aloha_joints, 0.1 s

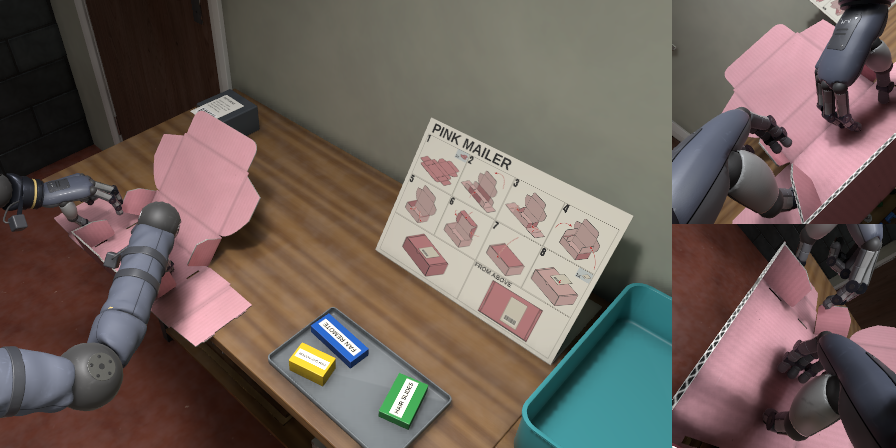R joints 52 17 -52 68 70 -62 -56, 628 -32 798, 22 0 -98, 11 99 2, 46, tips 15 16 124, 21 77 125, 4 77 125, -12 78 122, -27 80 109. L joints 58 45 -82 107 6 -44 71, 602 109 849, 41 -15 -90, -84 31 -44, 46, tips 14 -16 124, 24 -77 126, 6 -78 125, -10 -40 66, -22 -39 60. Torso joints 655. Base. Camera 160 -929 1750, 55 49 -67, 66 -75 0
[1.013, 0.791, -1.428, 1.866, 0.110, -0.764, 1.245, 0.48, 0.014, -0.016, 0.124, 0.024, -0.077, 0.126, 0.006, -0.078, 0.125, -0.010, -0.040, 0.066, -0.022, -0.039, 0.060, 0.915, 0.300, -0.908, 1.185, 1.226, -1.088, -0.981, 0.48, 0.015, 0.016, 0.124, 0.021, 0.077, 0.125, 0.004, 0.077, 0.125, -0.012, 0.078, 0.122, -0.027, 0.080, 0.109, 0.655, 0.000, 0.000, 0.000]

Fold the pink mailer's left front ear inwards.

[1.106, 0.706, -1.504, 1.802, 0.314, -0.797, 1.133, 0.46, 0.015, -0.019, 0.124, 0.023, -0.077, 0.126, 0.006, -0.077, 0.125, -0.010, -0.040, 0.066, -0.021, -0.039, 0.060, 0.906, 0.293, -0.911, 1.157, 1.229, -1.079, -0.999, 0.53, 0.018, 0.014, 0.125, 0.022, 0.083, 0.126, 0.003, 0.077, 0.125, -0.012, 0.078, 0.122, -0.027, 0.080, 0.109, 0.655, 0.000, 0.000, 0.000]
